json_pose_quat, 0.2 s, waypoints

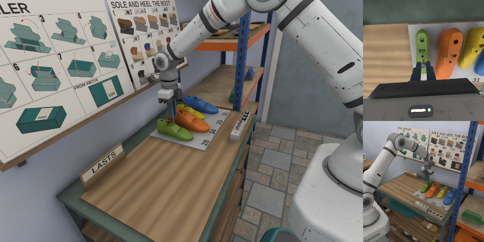R 667 93 121, -1 0 -100, 29 -96 0, 13. Base. Camera 145 565 501, 61 -61 -51, -73 -68 -7
{"arm": {"position": [0.667, 0.093, 0.121], "rotation": [0.002, 0.989, 0.149, -0.003], "gripper": 0.013}, "base": [0.000, 0.000, 0.000]}

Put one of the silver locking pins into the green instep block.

{"arm": {"position": [0.674, 0.097, 0.118], "rotation": [0.001, 0.992, 0.127, 0.001], "gripper": 0.000}, "base": [0.001, 0.000, 0.000]}
